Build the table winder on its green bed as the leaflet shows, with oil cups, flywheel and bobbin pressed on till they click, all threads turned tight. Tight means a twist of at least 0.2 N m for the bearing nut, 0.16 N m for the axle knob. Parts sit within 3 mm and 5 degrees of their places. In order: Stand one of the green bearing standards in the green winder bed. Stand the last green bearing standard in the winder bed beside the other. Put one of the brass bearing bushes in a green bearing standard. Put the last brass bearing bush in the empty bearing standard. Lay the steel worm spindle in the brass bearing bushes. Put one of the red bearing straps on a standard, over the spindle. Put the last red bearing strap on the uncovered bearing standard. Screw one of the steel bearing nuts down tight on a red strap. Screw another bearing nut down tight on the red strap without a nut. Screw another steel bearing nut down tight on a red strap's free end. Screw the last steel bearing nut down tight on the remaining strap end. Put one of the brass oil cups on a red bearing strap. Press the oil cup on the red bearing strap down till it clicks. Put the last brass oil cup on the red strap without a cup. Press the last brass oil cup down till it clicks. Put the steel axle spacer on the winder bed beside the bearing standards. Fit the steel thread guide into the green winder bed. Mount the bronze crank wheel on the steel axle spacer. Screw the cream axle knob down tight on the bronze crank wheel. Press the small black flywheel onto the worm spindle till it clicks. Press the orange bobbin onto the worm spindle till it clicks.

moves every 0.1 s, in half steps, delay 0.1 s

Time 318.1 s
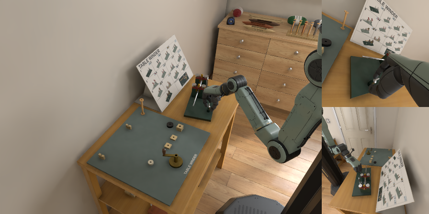C542 R561733507498600503445497584008t520537649i521576650m508552590r486548580e619706410

Rt500505500i501495500
Rt500504500i500495500
Rt500504500i500495500
Rt500501500i500499500
Rt501504498i501496498m500500499r500500499
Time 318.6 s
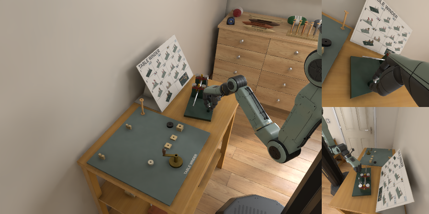C542 R561733507498600503445497584002t519541649i521571651m508552590r486548580e619706410

Rt501508497i501492497m500499496r500500496
Rt501510497i502490497
Rm500500496r500500496
Rm500500496r500500497
R500500500500504500500m500500496r500500497
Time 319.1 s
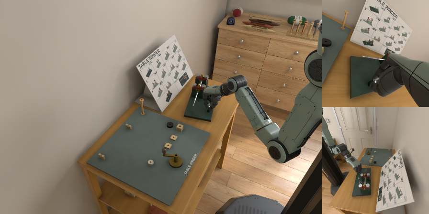C542 R561733507498600503445497584000t519542648i522570650m508552585r486549575e619706410

R500500500500510500500m500500496r500501497
R498498499500512500500
R500498500500514500500m500500496r500501497
R500500500500512500500
Rm500500497r500501497
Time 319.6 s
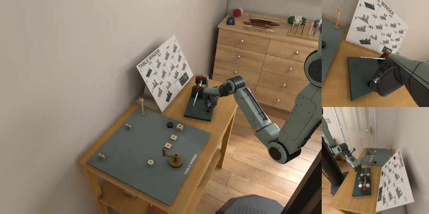C542 R561733507498600503455497589000t519542648i522570650m508552579r486550570e619706410

hold
Rt502509497m500501498r500501498
Rr500501499
Rt501504499i500496499
R500498500t500500501i500501500m500499501r500499501
Rt500499500r500499501
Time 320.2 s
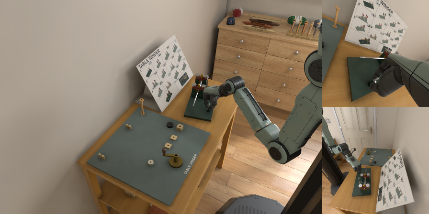C542 R561733507498600503455497589001t519541648i522570650m508553576r486551568e619706410

R500498500
R500498500t500499500i500501500
Rt500498500
R500492500t500495500i499505500m500500502r500500501
R500482500t501494500i499507500m500501505r500499506
